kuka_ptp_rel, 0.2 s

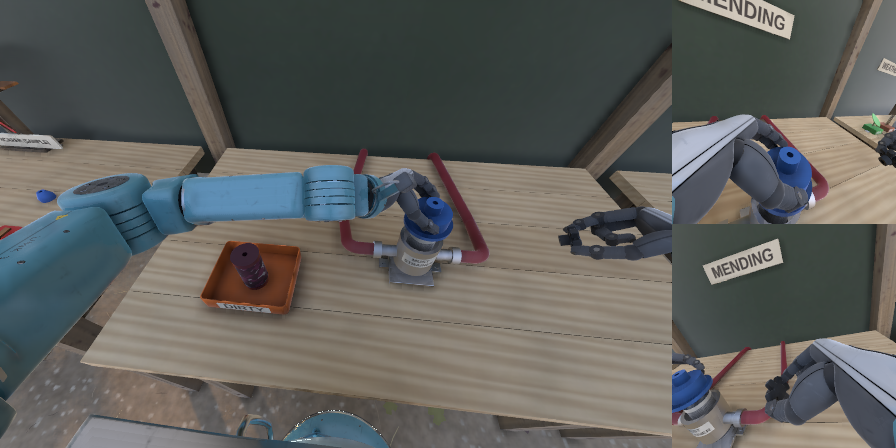R joints 116 103 -119 115 125 -27 17, 445 -359 196, 17 80 -57, 98 -22 0, 17, tips 15 24 125, 15 67 126, 7 45 64. L joints 79 20 -83 109 31 -48 115, 483 -130 193, -7 -80 -60, -100 9 0, 65, tips 13 -9 124, 21 -88 125, 4 -90 126. Torso joints 290. Base. Camera 152 9 521, 65 7 -76, 11 -99 0

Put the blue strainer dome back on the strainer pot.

R: GRIP(1.8)
L: PTP_REL {A1 -0.42, A2 0.01, A3 -0.11, A4 -0.15, A5 -0.44, A6 0.24, A7 0.00}
L: GRIP(49.7)
